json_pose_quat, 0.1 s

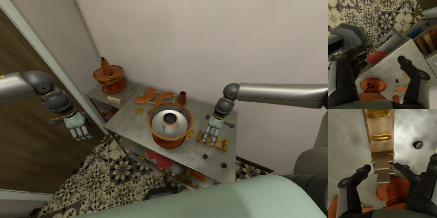R 436 -367 108, -5 3 -100, -82 57 6, 54, tips 0 -37 145, 23 102 129, 0 35 147, -23 98 133. L 503 340 210, 0 0 -100, 99 16 0, 74, tips 0 47 145, 23 -44 146, 0 -45 147, -23 -45 147. Base. Head -10 48. Camera 132 -14 730, 65 -11 -75, -17 -99 0
{"right": {"position": [0.436, -0.367, 0.108], "rotation": [0.014, 0.460, -0.887, -0.027], "gripper": 0.054, "thumb": [0.000, -0.037, 0.145], "index": [0.023, 0.102, 0.129], "middle": [0.000, 0.035, 0.147], "ring": [-0.023, 0.098, 0.133]}, "left": {"position": [0.503, 0.340, 0.210], "rotation": [0.002, 0.649, 0.760, 0.000], "gripper": 0.074, "thumb": [0.000, 0.047, 0.145], "index": [0.023, -0.044, 0.146], "middle": [0.000, -0.045, 0.147], "ring": [-0.023, -0.045, 0.147]}, "base": [0.000, 0.000, 0.000], "head": [-0.172, 0.845]}

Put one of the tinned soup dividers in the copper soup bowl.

{"right": {"gripper": 0.052, "thumb": [0.000, -0.035, 0.145], "index": [0.023, 0.103, 0.129], "middle": [0.000, 0.033, 0.147], "ring": [-0.023, 0.103, 0.129]}, "left": {"gripper": 0.075}}
